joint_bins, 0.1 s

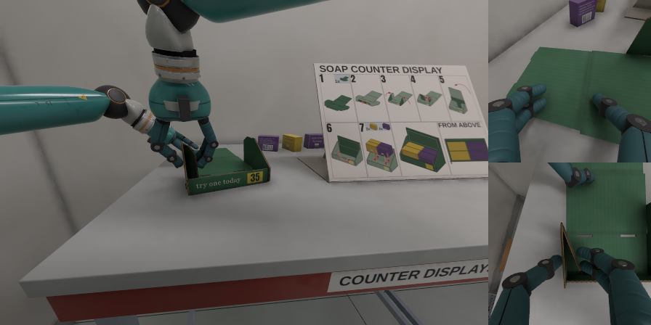R joints 115 19 -81 85 -104 74 -27, 486 158 61, 31 16 -94, 50 -87 2, 22, tips 0 -19 145, 12 18 147, -12 22 148. L joints 60 56 -31 79 -93 49 -127, 675 224 21, 53 -56 -63, -78 -62 -10, 66, tips 0 42 145, 12 -41 146, -12 -41 146. Torso joints 430. Base. Head 7 19. Camera 193 11 158, 94 11 -32, 12 -99 0

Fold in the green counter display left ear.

128 131 128 137 127 130 134 40 128 128 128 128 128 128 128 128 128 128 128 128 128 128 128 128 136 128 128 128 128 128 128 128 128 128 128 128 128 128 128 128
